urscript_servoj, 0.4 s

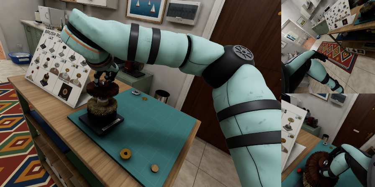R joints 136 58 -93 94 -145 126 -88, 626 -178 1043, 36 11 -93, 31 -95 1, 21, tips 12 16 104, 12 62 105, 6 37 53. L joints 13 102 68 127 161 -135 102, 343 319 1100, 0 0 -100, -100 0 0, 81, tips 13 10 103, 18 -89 104, 3 -90 105. Torso joints 114. Base. Head -33 14. Camera 243 -50 1239, 70 -53 -48, -52 -84 17
servoj([2.3676, 1.0184, -1.6251, 1.6369, -2.5331, 2.1969, -1.5350]) # right
rq_move(188) # right
set_thumb([0.012, 0.016, 0.104]) # right
set_index([0.012, 0.062, 0.105]) # right
set_middle([0.006, 0.037, 0.053]) # right
servoj([0.2349, 1.7831, 1.1839, 2.2121, 2.8046, -2.3504, 1.7805]) # left
rq_move(0) # left
set_thumb([0.013, 0.010, 0.103]) # left
set_index([0.018, -0.089, 0.104]) # left
set_middle([0.003, -0.090, 0.105]) # left
set_torso([0.114])
set_base([0.000, 0.000, 0.0000])
set_head([-0.5788, 0.2393])

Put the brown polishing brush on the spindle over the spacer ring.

servoj([2.3128, 1.0233, -1.6210, 1.6868, -2.5487, 2.1682, -1.4651]) # right
rq_move(235) # right
set_thumb([0.014, 0.035, 0.099]) # right
set_index([0.015, 0.043, 0.100]) # right
